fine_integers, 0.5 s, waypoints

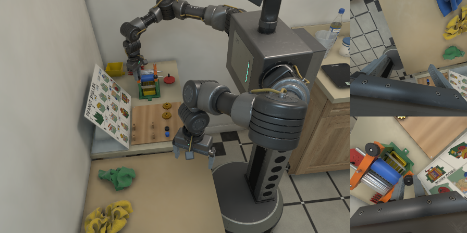R 572 -420 145, 0 0 -100, 59 81 0, 23. L 401 340 313, 0 0 -100, 84 -54 0, 110. Base. Camera 508 874 1059, -7 -71 -70, -99 16 -6
57226,-41956,14455,-9799,-29839,-46,2284,40057,33972,31322,27529,15072,52,11000,0,0,0

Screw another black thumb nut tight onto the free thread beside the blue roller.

57274,-42007,14473,752,-31468,11,3784,40055,33933,31368,27613,14942,-20,11000,1,0,2
